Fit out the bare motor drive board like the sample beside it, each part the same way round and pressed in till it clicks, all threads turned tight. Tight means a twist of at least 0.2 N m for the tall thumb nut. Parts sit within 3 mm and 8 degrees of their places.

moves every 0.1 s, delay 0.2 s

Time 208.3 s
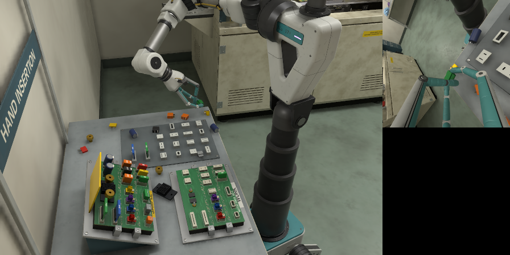C538 R508706564566572520429569486037t500529679i518509699m479514700e497613619

R486496485525523514500
R487497485525524515500
R486498485524525516500
R485498485523525516500e487500488
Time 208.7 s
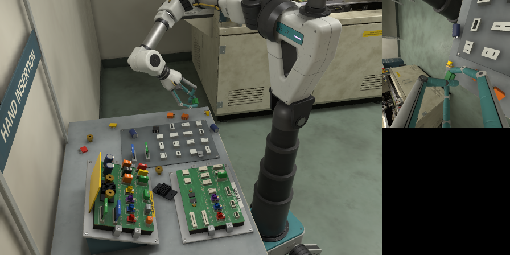C538 R503704560561575524421559516037t500529679i518509699m479514700e494613617

R486498485522525517500e486499486
R486498485522525517500
R486498484521526518500
R486498485521526518500
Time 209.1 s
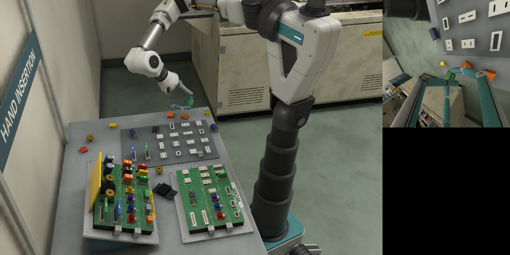C538 R498704556555579528422537551037t500529679i518509699m479514700e489614612

R486498485520526518500
R487498485520526518500
R487498485519527519500
R486498485519527520500
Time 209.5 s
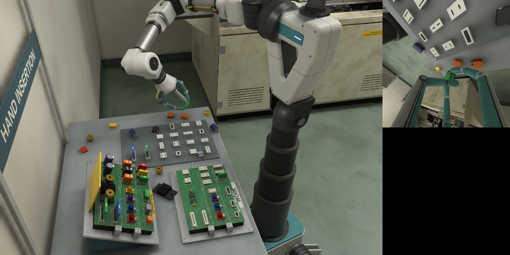C538 R492704551547582533438504579037t500529679i518509699m479514700e484614607

R486498485518527520500
R486499485517527520500
R486499485516527520500
R487498485516527521500e487498481
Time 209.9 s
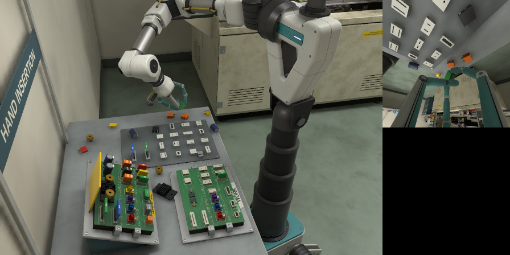C538 R487704546539584537466476591037t500529679i518509699m479514700e480615602

R487498485515527521500
R487498485515527522500
R487499485514527522500
R486499485513527522500
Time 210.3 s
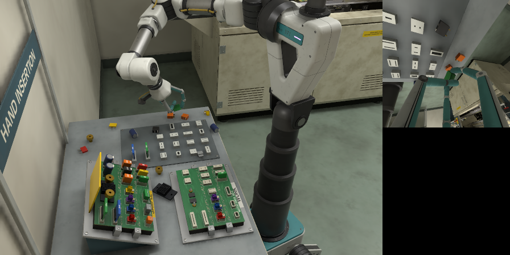C538 R482704543532585541497458591037t500529679i518509699m479514700e476615596

R486498484513528523500
R486498485512528523500
R487498485512528523500
R487499485511527524500
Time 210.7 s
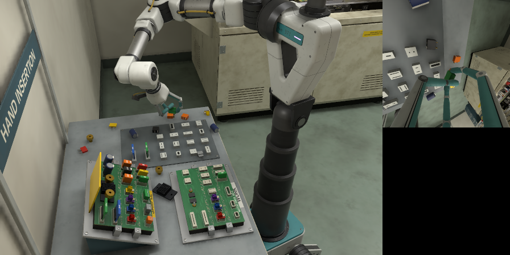C538 R476704538523586546539449576037t500529679i518509699m479514700e472615589

R486499485510527524500
R486499485509527524500e491497480
R486499485508527525500e490490478
R487499485508527525500e490489477
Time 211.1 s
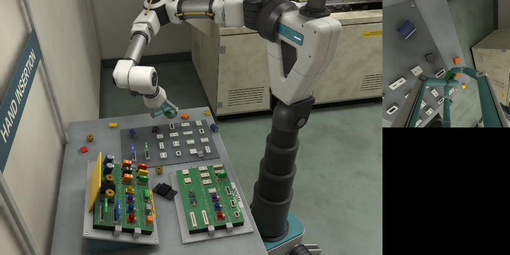C538 R472704534517585549568454557037t500529679i518509699m479514700e469616582

R487499485508527525500e491493477
R487499485507527525500e491490476
R486499486506527526500e491487474
R486498485505526527500e492488475
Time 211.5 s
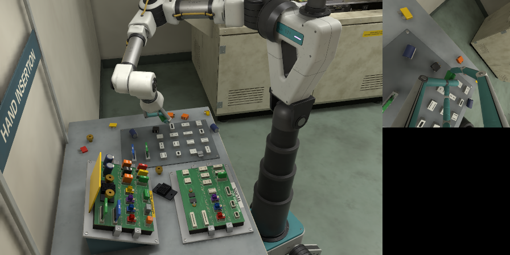C538 R466704529509584553591472529037t500529679i518509699m479514700e465613574

R486498485505526527500e492486472
R486499485504526527500e494490473
R486499485503526527500e495494476
R486499485503526527500e496499477
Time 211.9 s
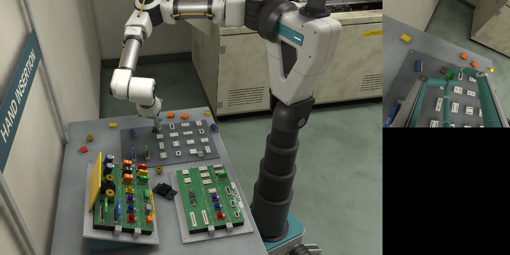C538 R460703524500582557600503496037t500529679i518509699m479514700e463609565

R487500486502525528500e496500478
R486499485502525528500e496495474
R486499485501525528500e497493474
R486499485500525528500e498495473
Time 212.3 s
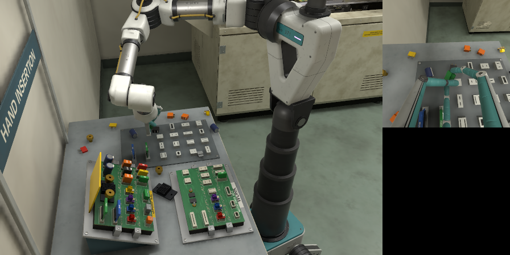C538 R456704520494579560592529472037t500529679i518509699m479514700e461608557

R486499485499524529500e499499476
R487500486499524529500e499502478
R487500486499523529500
R487502486498522528500
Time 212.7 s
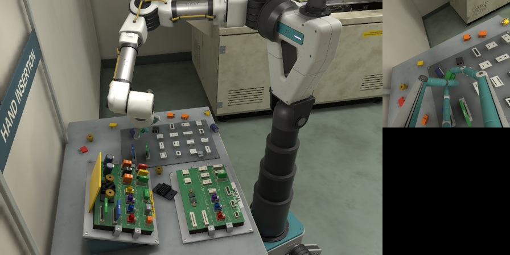C538 R450703516486576564568554450037t500529679i518509699m479514700e460606548

R489512488498518524500
R492525491498514519500
R496534495
R499535497
